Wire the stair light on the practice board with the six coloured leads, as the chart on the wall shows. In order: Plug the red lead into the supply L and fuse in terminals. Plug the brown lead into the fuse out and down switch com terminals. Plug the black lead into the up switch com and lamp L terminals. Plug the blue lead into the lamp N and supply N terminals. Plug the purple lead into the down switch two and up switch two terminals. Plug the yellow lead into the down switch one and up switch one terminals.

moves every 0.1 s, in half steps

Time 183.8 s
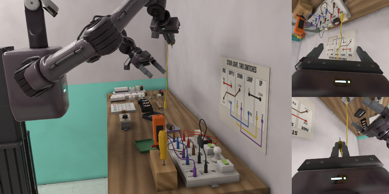C513 R528519573529567569408500539010e468506471 L512556589566562457554500584110e420534672

hold
hold
hold
hold
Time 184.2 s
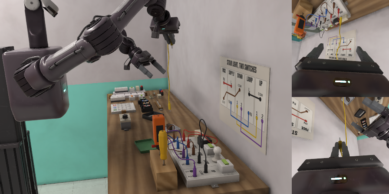C513 R528519573529567569408500539010e468506471 L512556589566562457554500584110e420534672

hold
hold
hold
hold
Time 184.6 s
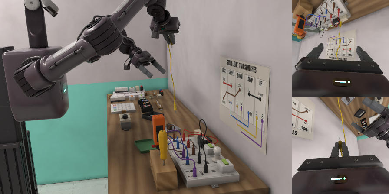C513 R528519573529567569408500539010e468506471 L512556589566562457554500584110e420534672

hold
hold
hold
hold
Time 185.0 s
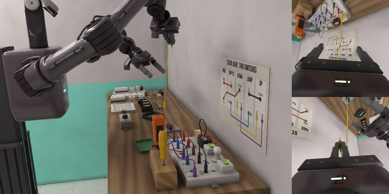C513 R528519573529567569408500539010e468506471 L512556589566562457554500584110e420534672

hold
hold
hold
hold
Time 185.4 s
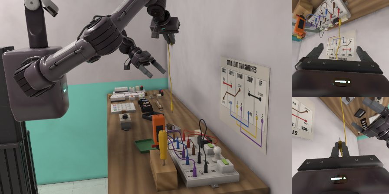C513 R528519573529567569408500539010e468506471 L512556589566562457554500584110e420534672

hold
hold
hold
hold
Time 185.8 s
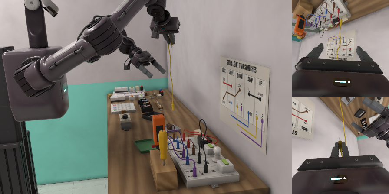C513 R528519573529567569408500539010e468506471 L512556589566562457554500584110e420534672

hold
hold
hold
hold
